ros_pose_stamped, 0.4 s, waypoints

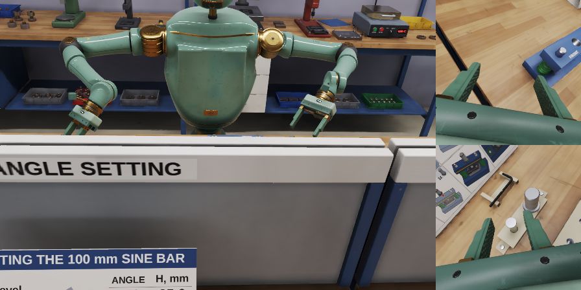R 478 -501 97, 55 -54 -64, -70 -71 0, 44. L 496 307 162, 57 -57 -59, -71 -70 0, 80. Base. Camera 1632 -78 806, -85 7 -53, 5 100 4
right_pose: {position: {x: 0.4782, y: -0.5012, z: 0.0972}, orientation: {x: 0.838, y: -0.342, z: 0.394, w: 0.162}}
right_gripper: {position: 0.0438}
left_pose: {position: {x: 0.4959, y: 0.3065, z: 0.1618}, orientation: {x: 0.823, y: -0.342, z: 0.417, w: 0.175}}
left_gripper: {position: 0.0802}
base: {forward: 0.0000, left: 0.0000, turn_left: 0.000}

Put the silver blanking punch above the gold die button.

right_pose: {position: {x: 0.4878, y: -0.5110, z: 0.0666}, orientation: {x: 0.839, y: -0.342, z: 0.390, w: 0.161}}
left_pose: {position: {x: 0.4953, y: 0.3066, z: 0.1621}, orientation: {x: 0.823, y: -0.342, z: 0.417, w: 0.175}}
base: {forward: 0.0000, left: -0.0001, turn_left: 0.000}
